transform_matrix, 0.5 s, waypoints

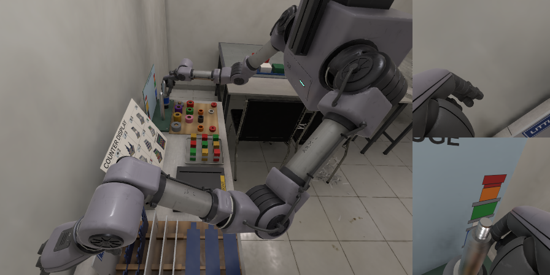R 579 -552 949, 25 23 -94, 63 -78 -2, 23, tips 15 17 125, 22 65 126, 5 45 65, -12 42 58, -27 39 52. L 615 442 1146, 0 -2 -100, -100 1 0, 96, tips 15 12 123, 26 -105 124, 5 -106 125, -16 -106 122, -40 -102 103. Base. Camera 402 605 1633, -7 -73 -68, -100 3 7
right matrix: 0.737 0.626 0.253 0.579 0.583 -0.779 0.230 -0.552 0.342 -0.022 -0.940 0.949; gripper: 0.023; thumb: 0.015 0.017 0.125; index: 0.022 0.065 0.126; middle: 0.005 0.045 0.065; ring: -0.012 0.042 0.058; little: -0.027 0.039 0.052
left matrix: -0.008 -1.000 0.004 0.615 -1.000 0.008 -0.023 0.442 0.023 -0.004 -1.000 1.146; gripper: 0.096; thumb: 0.015 0.012 0.123; index: 0.026 -0.105 0.124; middle: 0.005 -0.106 0.125; ring: -0.016 -0.106 0.122; little: -0.040 -0.102 0.103
base: 0.000 0.000 0.000

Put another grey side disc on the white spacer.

right matrix: 0.767 0.582 0.271 0.512 0.540 -0.813 0.218 -0.581 0.347 -0.021 -0.938 0.897; gripper: 0.038; thumb: 0.014 0.007 0.125; index: 0.023 0.081 0.126; middle: 0.005 0.044 0.072; ring: -0.012 0.040 0.065; little: -0.027 0.038 0.057
left matrix: -0.008 -1.000 0.004 0.615 -1.000 0.008 -0.024 0.441 0.023 -0.004 -1.000 1.146
